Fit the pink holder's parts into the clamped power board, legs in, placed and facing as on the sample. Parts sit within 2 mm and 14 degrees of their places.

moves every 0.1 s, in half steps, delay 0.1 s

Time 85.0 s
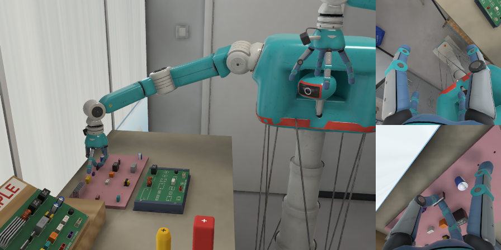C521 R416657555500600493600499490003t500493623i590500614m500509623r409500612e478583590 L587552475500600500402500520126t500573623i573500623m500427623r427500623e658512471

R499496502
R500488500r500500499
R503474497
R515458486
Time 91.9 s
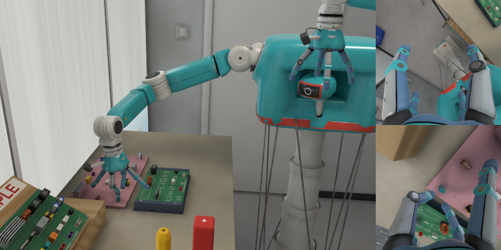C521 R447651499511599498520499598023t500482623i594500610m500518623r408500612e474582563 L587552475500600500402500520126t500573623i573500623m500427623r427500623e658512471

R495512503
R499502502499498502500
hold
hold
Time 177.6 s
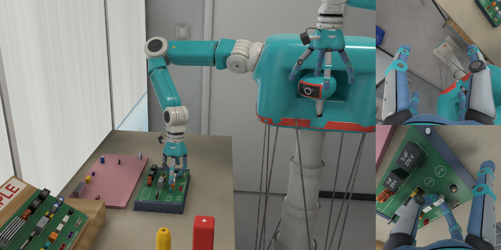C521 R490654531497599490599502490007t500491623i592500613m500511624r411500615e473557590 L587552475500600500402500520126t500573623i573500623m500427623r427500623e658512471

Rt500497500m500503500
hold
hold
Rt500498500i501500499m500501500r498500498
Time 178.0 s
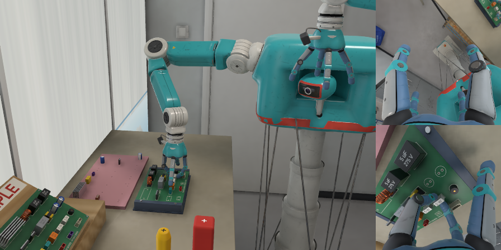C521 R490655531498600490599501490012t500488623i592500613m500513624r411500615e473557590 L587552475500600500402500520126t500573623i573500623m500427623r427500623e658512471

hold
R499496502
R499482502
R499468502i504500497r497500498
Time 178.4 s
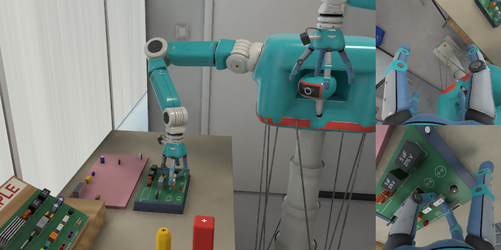C521 R490655531498600490599501490014t500487623i591500613m500514624r410500613e473557590 L587552475500600500402500520126t500573623i573500623m500427623r427500623e658512471

R500460500i503500497r497500498
R502462501i505500495r496500497
R502476501i503500497m500499500r497500497
Ri505500496r497500498
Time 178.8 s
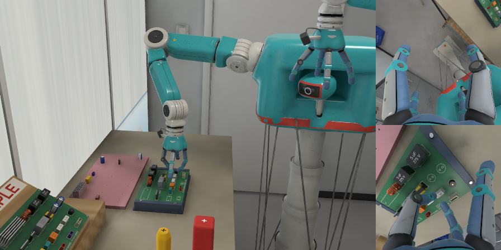C521 R490648531498599490599501489014t500486623i591500613m500514624r407500611e472546587 L587552475500600500402500520126t500573623i573500623m500427623r427500623e658512471

hold
hold
hold
Re502514513
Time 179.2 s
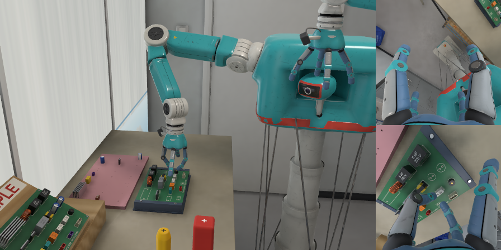C521 R490647531498599490599501490014t500486623i595500610m500513624r404500608e472544586 L587552476500600500402500520126t500573623i573500623m500427623r427500623e658512471

Re504530527
Re507544536
Re509550541
Re509542535
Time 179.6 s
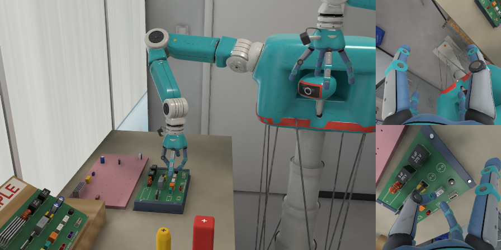C521 R490647531498600490599501490013t500486623i596500609m500513624r404500609e473550591 L587552475500600500402500520126t500573623i573500623m500427623r427500623e658512471

hold
hold
R497484503500498500500t500499500m500501500
R492472512500496500500t500495500m500505500e506474513
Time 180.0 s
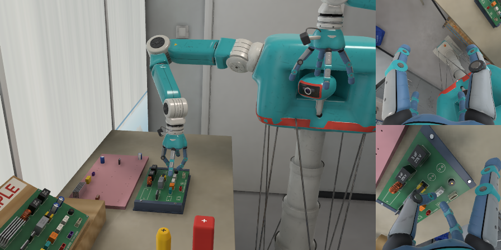C521 R490647531498600490599501490013t500486623i596500609m500513624r404500609e474555595 L587552475500600500402500520126t500573623i573500623m500427623r427500623e658512471

R474472533502490501500e518488546 Le500498500
R455480557502482501500e534510579 Le500502500
R436488577504474499500t500499500e552534602
R425494591506470500500e565554602
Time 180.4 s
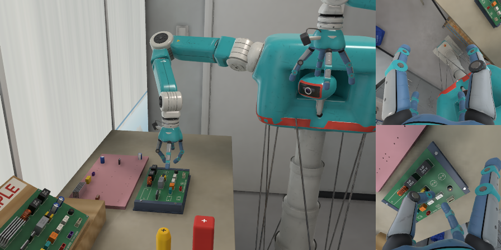C521 R484642537499600491600501497022t500482623i596500609m500517624r404500609e479553605 L587552475500600500402500520126t500573623i573500623m500427623r427500623e658512471

R424502595506468502500e567560584
R424508595506468502500e564562566
R424514593508468503500e559570545
R427518589508468503500e553574531
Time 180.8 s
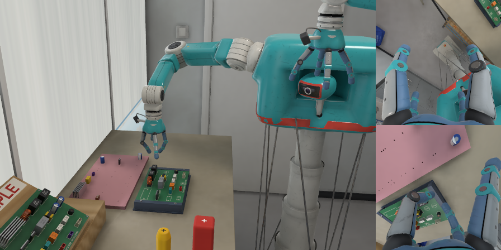C521 R468643558501600496598500520023t500482623i596500609m500518624r404500609e493565624 L587552476500600500402500520126t500573623i573500623m500427623r427500623e658512471

R440524577506472502500e540564513
R452528562504478501500e523538506
R471528537503486503500e507518498
R486526516e501512496
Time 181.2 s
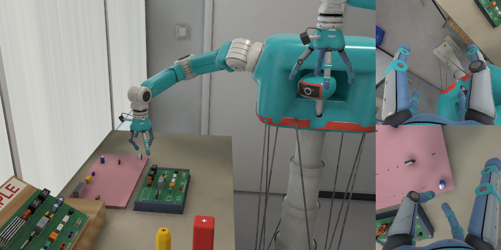C521 R455648575501600499592499539023t500482623i596500609m500518624r404500609e501578628 L587552476500600500402500520126t500573623i573500623m500427623r427500623e658512471

R494514504e499508496
hold
R502498501
hold
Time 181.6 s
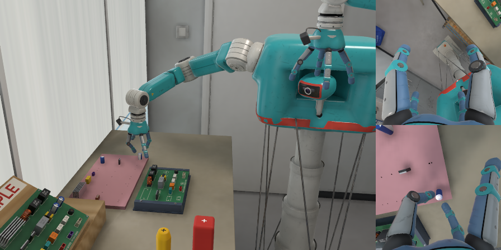C521 R453652577500600500591500541023t500482623i596500609m500518624r404500609e502579627 L587552476500600500402500520126t500573623i573500623m500427623r427500623e658512471

hold
hold
R501508503
R503518503t500505500m500495500
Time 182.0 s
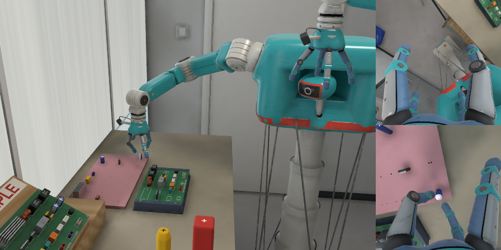C521 R453652577500600500591500541023t500482623i596500609m500518624r404500609e502579627 L587552476500600500402500520126t500573623i573500623m500427623r427500623e658512471

R504518501m500494500
R500512500t500506500m500494500
R500506500t500506500m500493499
R500504500t500502500m500498499
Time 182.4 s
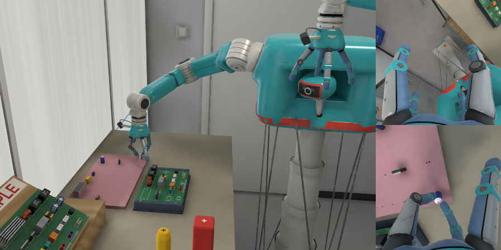C521 R454655577500600500591500541015t500486623i596500609m500514624r404500609e502581627 L587552476500600500402500520126t500573623i573500623m500427623r427500623e658512471

Rt500503498i499500501m500494497r501500501
Ri498500502r502500502
Rt500505498i497500503m500492497r503500503
Rt500505498
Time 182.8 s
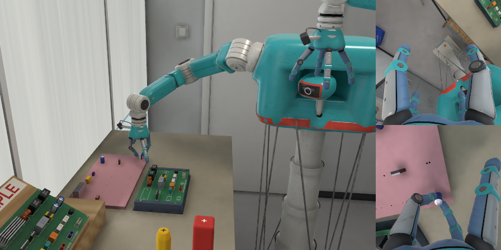C521 R453656577500600500591500541012t500487624i595500609m500513624r405500609e502582627 L587552476500600500402500520126t500573623i573500623m500427623r427500623e658512471

hold
hold
R502486501
R505474497i499500501m500493497r501500501
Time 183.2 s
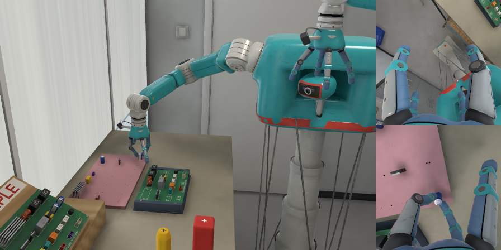C521 R453656577500600500591500541012t500487624i593500611m500512624r407500611e502582627 L587552476500600500402500520126t500573623i573500623m500427623r427500623e658512471

R517466480
R533462458
R554464434
R569470414
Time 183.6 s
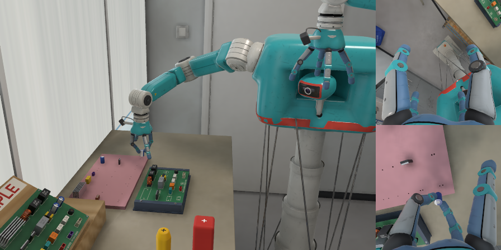C521 R457650573500600500591500541012t500487624i592500612m500512624r408500612e502579627 L587552476500600500402500520126t500573623i573500623m500427623r427500623e658512471

R576478405
R577484404
R567492415
R555502432
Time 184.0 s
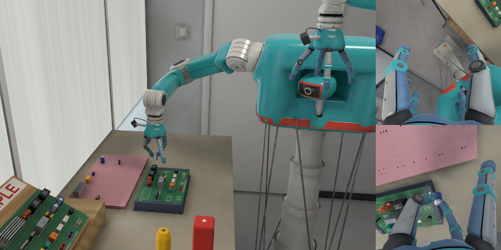C521 R473645553499600501591501541012t500487624i592500612m500513624r408500612e496582621 L587552476500600500402500520126t500573623i573500623m500427623r427500623e658512471

R536514457
R520520477
R507514492
hold
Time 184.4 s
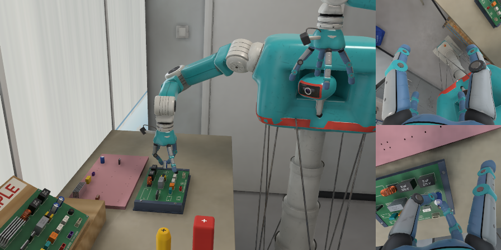C521 R481648542499600501591501541012t500487624i592500612m500513624r408500612e492587613 L587552475500600500402500520126t500573623i573500623m500427623r427500623e658512471

hold
hold
hold
R502502501499500496500
R504504501501500492500
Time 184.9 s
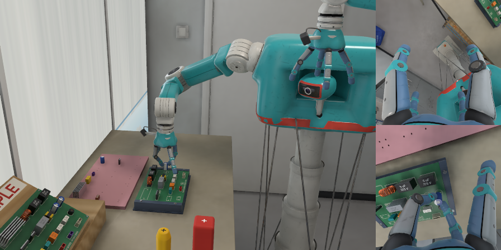C521 R481649542499600500591500541012t500487624i592500612m500513624r408500612e492588613 L587552475500600500402500520126t500573623i573500623m500427623r427500623e658512471

R502504501
R499504502501500498500
R499504502
R502506501
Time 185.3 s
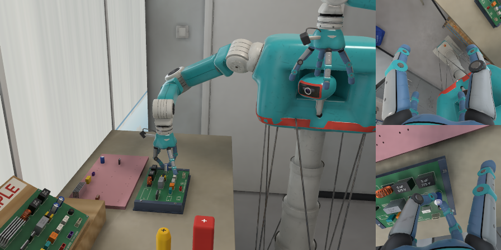C521 R482650542503600501591497541012t500487624i592500612m500513624r408500612e492588612 L587552475500600500402500520126t500573623i573500623m500427623r427500623e658512471

hold
hold
hold
hold
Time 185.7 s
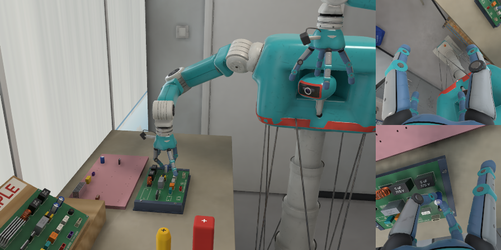C521 R482651542503600501591497541012t500487624i592500612m500513624r408500612e493589612 L587552475500600500402500520126t500573623i573500623m500427623r427500623e658512471

hold
R499500502499502497500t500502499m500497499
R499504502497502497500t500499500m500499500
R499502502497502497500t500498500m500501500
Rt500497500m500503500
